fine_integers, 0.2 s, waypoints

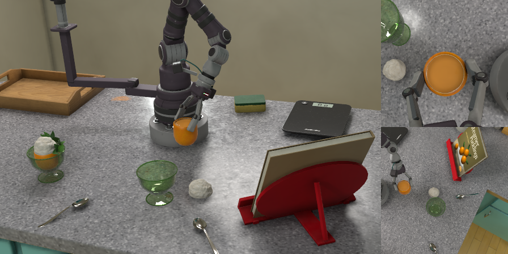R 154 87 120, 41 -37 -83, -66 -75 0, 59. Camera 1386 620 759, -83 -35 -44, -36 93 -6
15365,8747,12025,26431,-9945,7938,5885

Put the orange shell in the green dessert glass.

19274,9238,14832,27252,-8394,8190,5618
